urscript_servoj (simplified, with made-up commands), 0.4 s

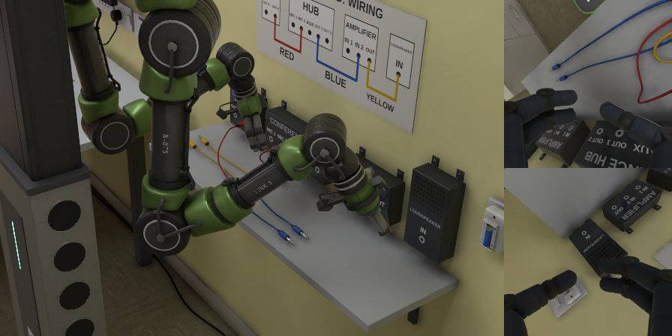R joints 42 -12 142 0 -98 -92, 410 -393 259, 72 22 -66, 23 82 53, 23, tips 0 -21 129, 12 19 131, -12 19 131. L joints -7 1 112 -2 -94 -115, 483 100 133, -6 -55 -83, 59 65 -47, 24, tips 0 21 130, 12 -20 131, -12 -20 131. Torso joints 682. Base. Camera -520 -1276 1070, 50 71 -50, 82 -57 1
right: servoj([0.7290, -0.2046, 2.4816, 0.0049, -1.7080, -1.6071])
right: rq_move(208)
right: set_thumb([0.000, -0.021, 0.129])
right: set_index([0.012, 0.019, 0.131])
right: set_middle([-0.012, 0.019, 0.131])
left: servoj([-0.1166, 0.0262, 1.9580, -0.0384, -1.6480, -2.0123])
left: rq_move(206)
left: set_thumb([0.000, 0.021, 0.130])
left: set_index([0.012, -0.020, 0.131])
left: set_middle([-0.012, -0.020, 0.131])
set_torso([0.682])
set_base([0.000, 0.000, 0.0000])

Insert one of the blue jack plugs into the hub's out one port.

right: servoj([0.7291, -0.2041, 2.4814, 0.0052, -1.7090, -1.6073])
right: set_index([0.012, 0.020, 0.131])
right: set_middle([-0.012, 0.020, 0.131])
left: servoj([-0.3637, 0.0117, 1.9969, -0.1691, -1.5850, -2.1199])
set_base([0.000, 0.000, -0.0003])
